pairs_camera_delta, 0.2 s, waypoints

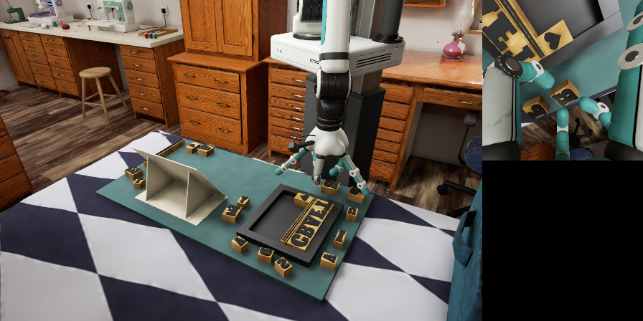R 214 46 873, 4 86 51, 46 -47 75, 46, tips 0 -31 133, 110 -36 131, 18 25 133, -18 25 133, -113 -36 129. Base. Camera 567, -4 -86 -52

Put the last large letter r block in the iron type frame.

position x=+26 y=-8 z=+19 rotation rx=+0.4 ry=-2.6 rz=-1.2 grip=-1 thumb thumb_x=+0 thumb_y=+0 thumb_z=+0 index index_x=+3 index_y=-1 index_z=-3 middle middle_x=+0 middle_y=+0 middle_z=+0 ring ring_x=+0 ring_y=+0 ring_z=+0 little little_x=+1 little_y=-1 little_z=+0 | base forward=+0 left=+0 turn_left=+0.0
